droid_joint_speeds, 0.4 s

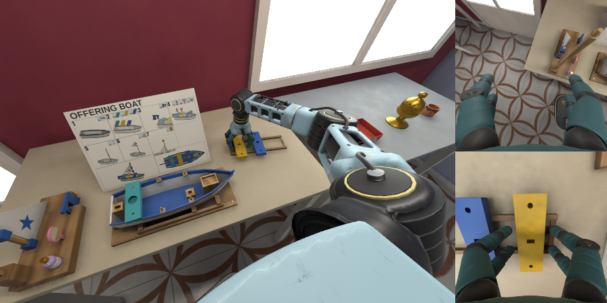R joints 53 54 -61 69 71 -81 -52, 524 -407 30, 0 0 -100, 45 89 0, 57, tips 19 -37 131, 19 37 131, -19 37 131, -19 -37 131. L joints 117 100 -85 123 -95 97 -70, 401 449 355, 44 13 -89, 3 -99 -13, 112, tips 19 66 131, 19 -66 131, -19 -66 131, -19 66 131. Torso joints 769. Base. Camera 116 -45 616, 52 -38 -76, -59 -81 0

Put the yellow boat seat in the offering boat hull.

[-0.01, -0.01, 0.00, -0.01, 0.00, 0.01, 0.00, 0.63, 0.000, 0.016, 0.000, 0.000, -0.015, 0.000, 0.000, -0.015, 0.000, 0.000, 0.015, 0.000, 0.00, 0.00, 0.00, 0.00, 0.00, 0.00, 0.00, 0.00, 0.000, 0.000, 0.000, 0.000, 0.000, 0.000, 0.000, 0.000, 0.000, 0.000, 0.000, 0.000, 0.000, 0.000, 0.000, 0.000]
